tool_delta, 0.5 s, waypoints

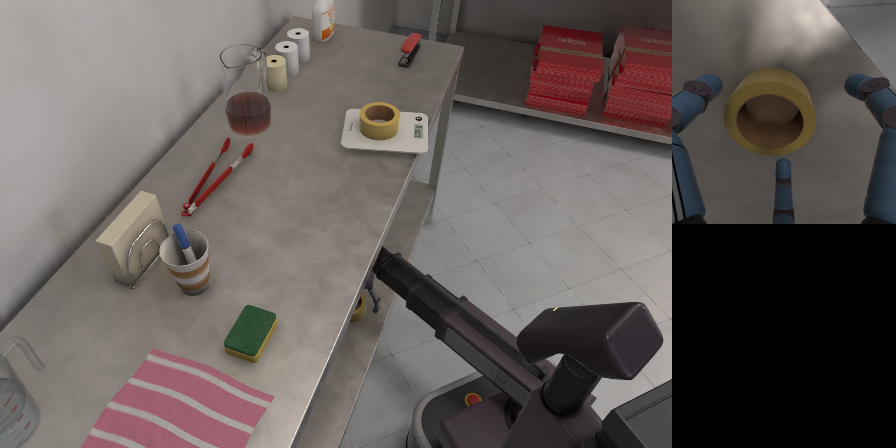R 71 1421 1028, 0 100 0, -18 0 -98, 116, tips 0 -66 147, 57 33 147, -57 32 147. Camera 1693, 0 73 69, 100 0 0

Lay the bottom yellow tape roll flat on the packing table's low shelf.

R631494500500500500501t500499500i501500500m500500500
